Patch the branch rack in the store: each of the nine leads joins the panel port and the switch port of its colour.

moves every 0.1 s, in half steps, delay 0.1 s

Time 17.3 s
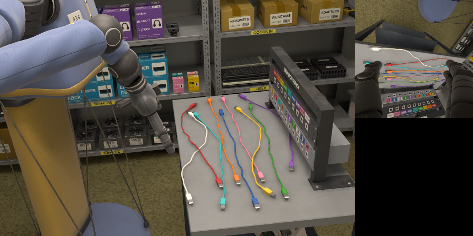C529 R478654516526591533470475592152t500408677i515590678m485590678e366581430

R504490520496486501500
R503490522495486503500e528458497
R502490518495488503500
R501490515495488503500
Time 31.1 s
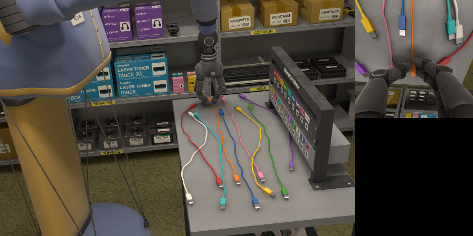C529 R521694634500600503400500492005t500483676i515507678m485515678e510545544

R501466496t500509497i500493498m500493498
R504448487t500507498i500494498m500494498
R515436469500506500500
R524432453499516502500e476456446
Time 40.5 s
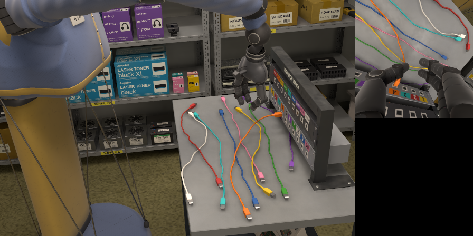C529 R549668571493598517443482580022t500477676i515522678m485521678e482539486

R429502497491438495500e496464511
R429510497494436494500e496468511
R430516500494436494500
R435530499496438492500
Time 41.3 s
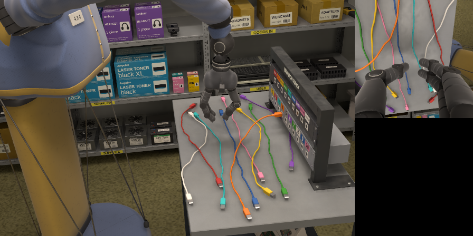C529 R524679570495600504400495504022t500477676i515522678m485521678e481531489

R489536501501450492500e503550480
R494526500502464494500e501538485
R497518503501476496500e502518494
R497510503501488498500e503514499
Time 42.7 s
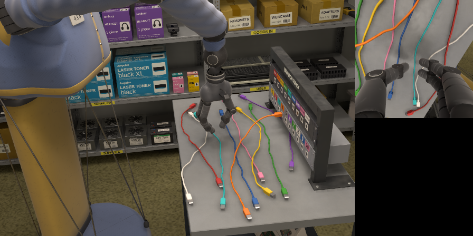C529 R522687569499600504405500469022t500477676i515522678m485521678e483539486

R503520499500490500500
R503526499500488500500
R500524500500490500500
R497516501500492500500
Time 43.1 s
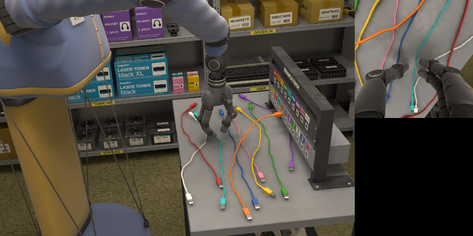C529 R523692569499600503408500462022t500477676i515522678m485521678e484542487

R497508501
R497502503
R497500503
R497498503
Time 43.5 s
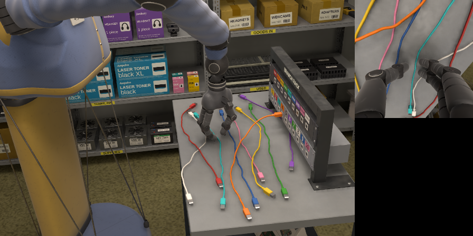C529 R523694569499600503409500459022t500477676i515522678m485521678e485544487

R491498514
R487498527
R484498535e514498522
R486496535e514500522
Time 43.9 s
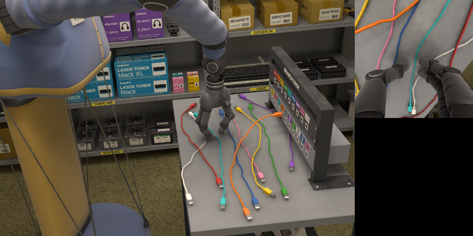C529 R521694571499600503409500459022t500477676i515522678m485521678e486544489

R486496535e513504517
R485498533
R485498533
R484498535
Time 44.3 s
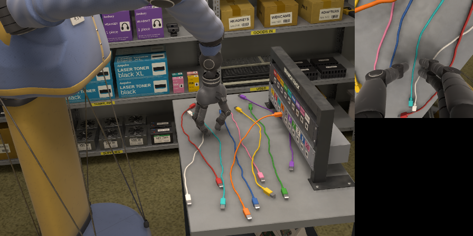C529 R519694578499600503409500459022t500477676i515522678m485521678e489544493

R486498535
R484500535
R484498535
R484498535m500501500
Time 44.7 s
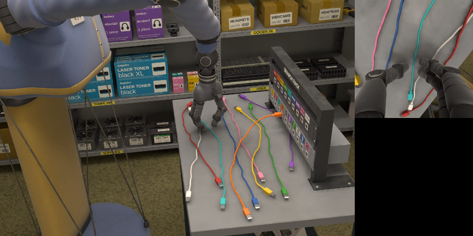C529 R515694585499600503409500459022t500477676i515522678m485521678e492545497

R486498535
R484498535
R484500535e513502523
R485498533
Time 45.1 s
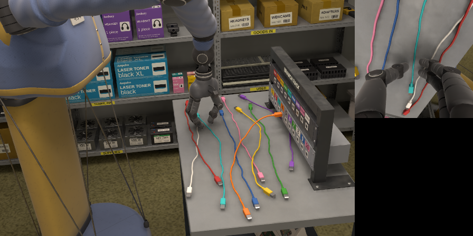C529 R513694591499600503409500459022t500477676i515522678m485522678e495546502

R486498535
R486500535
R484498535
R485498533m500500501
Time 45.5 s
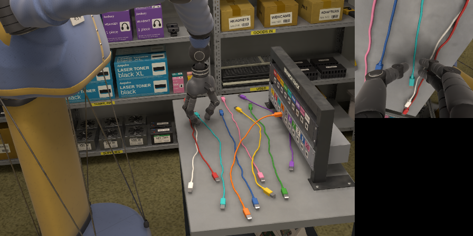C529 R510694599499600503409500459022t500477676i515522678m485522678e498546508

R487498532
R489498528
R491500520
R494500513
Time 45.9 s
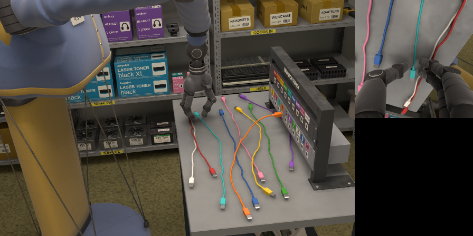C529 R508694605499600503409500459022t500477676i515522678m485521678e500547513

R496500507m500501500
hold
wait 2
R496502507500504500500m500502501
R494504511500506500500
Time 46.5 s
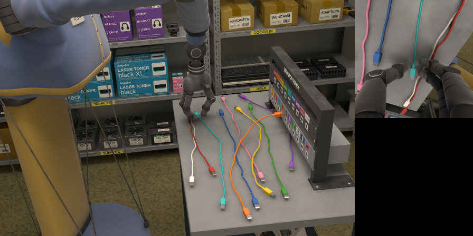C529 R507694605499600503409500459022t500477676i515522678m485521678e501547514

hold
R497504508
hold
R498502506499502497500
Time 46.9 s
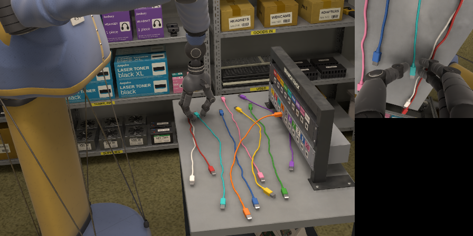C529 R507694606498600503408500461022t500477676i515522678m485521678e501548514

Rm500503501
Rm500503502
hold
Rt500502500i500498500m500500501
R497504503t500504500i500496500m500496500
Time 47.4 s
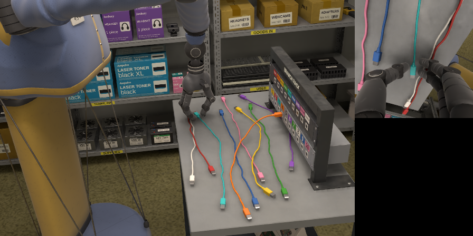C529 R507694607499600503408500462022t500477676i515522678m485521678e501547515

R497506503t500504500
R499506504t500504500i500496500m500496500
Rt500504500i500496500m500501500
Rt500504500i500496500
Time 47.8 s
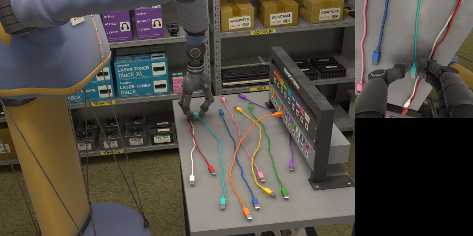C529 R506694606498600503408500462014t500482676i515517678m485520677e501548515

Rt500504500i500496500
Rt500504500i500496500m500502501
Rt500504500i500496500
Rt500499500i500495500m500502501
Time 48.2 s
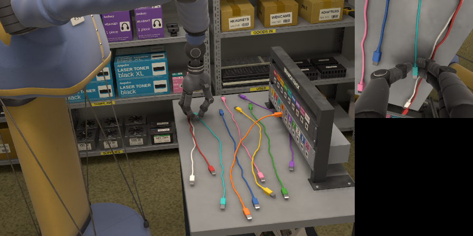C529 R507694607499600503408500462010t500485677i515514678m485521677e501548515

Ri500495500
Ri500494500
Ri500494500
Ri500494500
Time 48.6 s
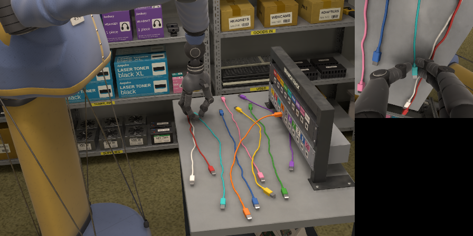C529 R506694607499600502407500462010t500484677i515511679m485521677e502548515

Ri500494500
Ri500493499
Rt500504499i500496498m500499500
Rt500508497i500494497m500496499
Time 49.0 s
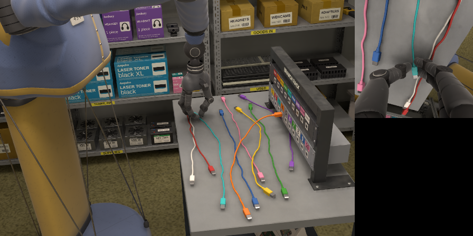C529 R506694607499600502407500462009t500483677i515509679m485521677e502547516

Rt500512495i500491496m500493498
hold
hold
R501500503
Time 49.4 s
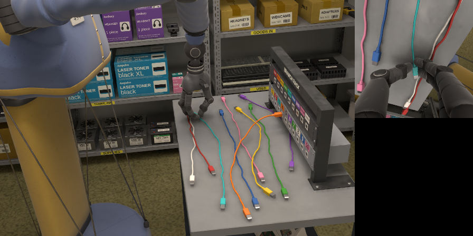C529 R506694607499600503407500462006t500486676i515509678m485521677e502548515

R501492503
R502478501e492482491
R503460499t500507497i500492496m500494498e489468490
R510446495500506500500t500505498i500493497m500495499e484464480
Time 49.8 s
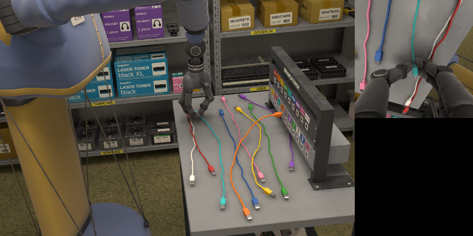C529 R507692606499600503407500462006t500487675i515509679m485522678e501546515

R518440489499516502500e480462477
R529442484499530504500e479466474
R539444479499540504500e478472471
R546452475498546506500e480484470
